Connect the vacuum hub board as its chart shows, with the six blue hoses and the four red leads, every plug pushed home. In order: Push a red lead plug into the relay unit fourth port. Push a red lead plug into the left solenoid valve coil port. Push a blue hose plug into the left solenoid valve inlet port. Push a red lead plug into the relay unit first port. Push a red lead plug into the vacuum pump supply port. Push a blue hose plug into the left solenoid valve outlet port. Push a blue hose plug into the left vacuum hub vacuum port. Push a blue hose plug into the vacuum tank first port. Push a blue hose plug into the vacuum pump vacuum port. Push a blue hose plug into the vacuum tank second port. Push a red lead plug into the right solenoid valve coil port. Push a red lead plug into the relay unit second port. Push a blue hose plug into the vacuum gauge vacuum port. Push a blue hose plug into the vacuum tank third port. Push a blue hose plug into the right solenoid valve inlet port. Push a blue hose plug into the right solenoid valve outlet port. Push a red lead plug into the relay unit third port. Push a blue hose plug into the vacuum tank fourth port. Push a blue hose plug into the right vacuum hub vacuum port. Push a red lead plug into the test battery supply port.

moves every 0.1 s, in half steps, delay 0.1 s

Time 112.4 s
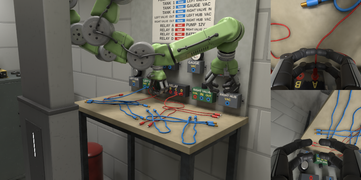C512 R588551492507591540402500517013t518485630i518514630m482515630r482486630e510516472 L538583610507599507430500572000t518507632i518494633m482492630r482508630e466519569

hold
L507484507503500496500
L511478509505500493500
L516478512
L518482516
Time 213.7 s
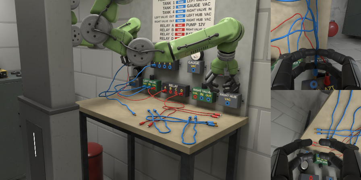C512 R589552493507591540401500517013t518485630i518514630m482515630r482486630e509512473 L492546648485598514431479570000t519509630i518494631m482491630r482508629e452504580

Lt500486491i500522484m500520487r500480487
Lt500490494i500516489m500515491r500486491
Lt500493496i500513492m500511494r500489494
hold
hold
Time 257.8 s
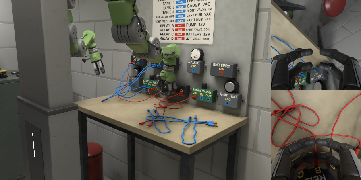C512 R546582605491598520431479569000t519493632i518507632m482508631r482492631e518512524 L446562664530595502493500600014t519515631i518485630m482485631r482515630e424516587

R509494505i500477483m500480485r500520485
R502496500t500516488
R502496498i500476482m500479484r500521484
R502496500t500517487i500475481
Ri500475480m500478483r500522483
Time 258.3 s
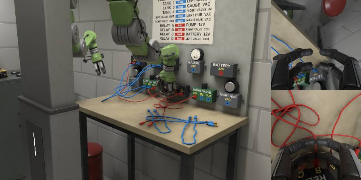C512 R546582605493597522430479569000t519493632i518507632m482508631r482492630e516514522 L448563665530595502493500600014t519515631i518485630m482485631r482515630e425516587

Rt500517486i500474479m500477482r500523482
Ri500474480m500477483
Rt500511491i500482487m500484489r500516489
R502494498t500500496i500497495m500497496r500503496
R502492498t500493499i500507499m500506500r500494500
R499486494t500492500i500509500m500508500r500492500
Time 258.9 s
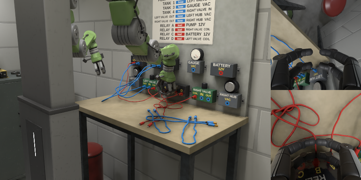C512 R546582605493597522430479569000t519492631i518507631m482508631r482492631e516514522 L447563665530595502493500600014t519515631i518485630m482485631r482515630e425516587

R490466483t500492501i500510501m500508501r500492501
R479452462498500500500t500497500i500504500m500503500
R472452429490500497500i500501500r500499500
R472468399483496496500t500501500m500499500r500501500
R471494389481482496500
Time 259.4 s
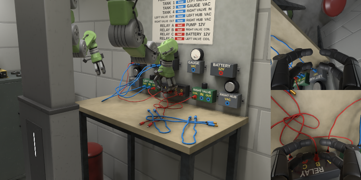C512 R543574597494598520430482569016t519484630i518516630m482516630r482483631e512516515 L447563665530595502493500600014t519515631i518485630m482485631r482515630e424516587

R472518395484466498500i500499500
R476528412488444500500
R479526430492426501500
R482524442494418501500
R483524446496416501500
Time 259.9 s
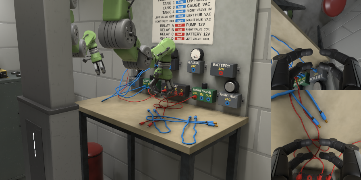C512 R537576573492599507409490540014t519485631i518515630m482515630r482485631e506520501 L447563665530595502493500600014t519515631i518485630m482485631r482515630e424516587

R480524442496418501500
R478528440496426499500
R477536447496452499500
R478538458498480498500
R487524476
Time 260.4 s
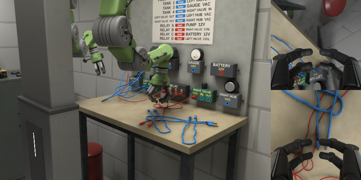C512 R532584559491600498403491478014t519485631i518515630m482515630r482485631e501521492 L447563665530595502493500600014t519515631i518485630m482485631r482515630e424516587

R497508492500500500500
hold
hold
R499514492499506504500i500501500m500501500
R499528490499512506500
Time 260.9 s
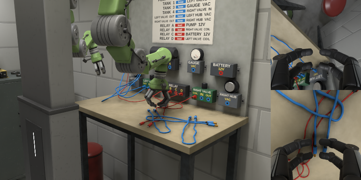C512 R531587557491600498403491476014t519485631i518515630m482515630r482485631e500522490 L447563665530595502493500600014t519515631i518485630m482485631r482515630e425516587

R499536490
R501532496500504502500
R502524498
R504516499
R508510499
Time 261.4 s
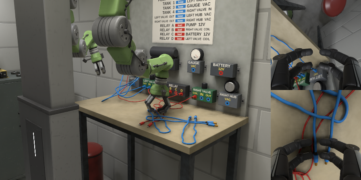C512 R531595556488599497402487482015t519485631i518516630m482516631r482485631e501524490 L447563665530595502493500600014t519515631i518485630m482485631r482515630e425516587

R510506499
R508502499t500499500
Rr500499500
Rt500498501
hold
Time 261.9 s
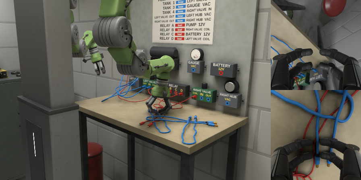C512 R532596556488599497402488482014t519485630i518516630m482516631r482485631e502525491 L447563665530595502493500600014t519515631i518485630m482485631r482515630e424516587

hold
Rt500498501r500498500
Rm500499500
R506500499t500497502
R508498501
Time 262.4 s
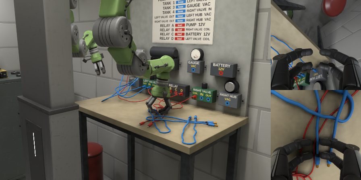C512 R532596556488599497402488482015t519485630i518516630m482516631r482484630e502525491 L447563665530595502493500600014t519515631i518485630m482485631r482515630e425516587

R508492499r500499501
R502486498
R494486497r500501500
R487492496t500501499
R489504495t500502499
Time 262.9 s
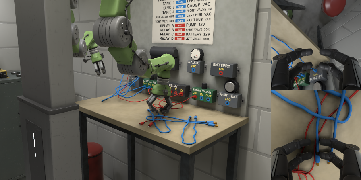C512 R533594556488599497402488482017t519482632i518516630m482515631r482484631e502524491 L447563665530595502493500600014t519515631i518485630m482485631r482515630e425516587

R496512497
R500512498
R500508498
R500504498
hold
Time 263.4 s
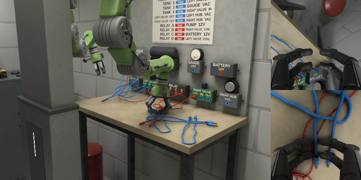C512 R532596556488599497402488482015t519484631i518516630m482515631r482484630e501525491 L447563665530595502493500600014t519515631i518485630m482485631r482515630e425516587

Rm500501500
hold
hold
hold
hold
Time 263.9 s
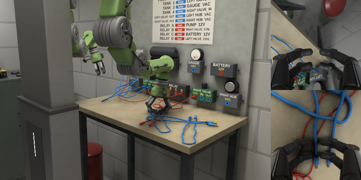C512 R532596556488599497402488482015t519485630i518516630m482516631r482484630e501525491 L447563665530595502493500600014t519515631i518485630m482485631r482515630e425516587

R498504498t500501500i500499500m500499500r500501500
R498504500t500505500i500495500m500495500r500505500
R498504500
Ri500495500m500495500r500505500
Rt500503500i500495500m500501500r500505500
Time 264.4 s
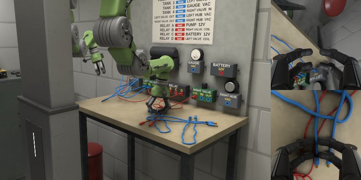C512 R532596557488599497402488482007t519489630i518512631m482513631r482487631e501525491 L447563665530595502493500600014t519515631i518485630m482485631r482515630e425516587

Rt500503500i500495500m500501500r500505500
Rt500503500i500495500r500506500
Rt500504500i500494500r500506500
Rt500505499i500498499r500506499
Rt500500499r500507499
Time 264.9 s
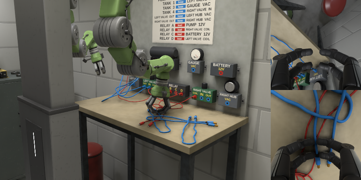C512 R532596557488599498402488482002t519490632i518509632m482515631r482491632e502525491 L447563665530595502493500600014t519515631i518485630m482485631r482515630e424516587

hold
Rt500503497i500493496m500495497r500506496
Rt500510494i500484490m500485492r500515490
Rt500516489i500477483m500477485r500522482
Rt500517488i500475481m500477485r500524480
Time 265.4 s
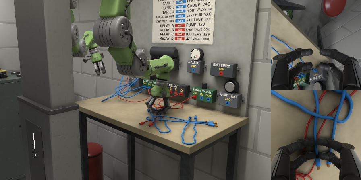C512 R532596557488599498402488482001t519491630i518509631m482512629r482493631e501525491 L447563665530595502493500600014t519515631i518485630m482485631r482515630e424516587

Rr500524481
hold
hold
hold
hold
